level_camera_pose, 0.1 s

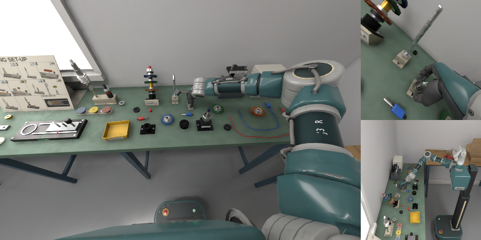R 60 522 530, 1 100 3, -14 -3 99, 40, tips 15 20 124, 24 74 126, 6 75 125, -10 41 58, -22 40 53. Base. Camera 562, 0 80 60, 100 0 0
R515631383501600503486497599040t500500500i500500500m500500500r500500500l500500500 B500500500

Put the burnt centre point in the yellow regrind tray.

R515630383501600503486497599042t500499500i500501500m500501500r500499504l500500505
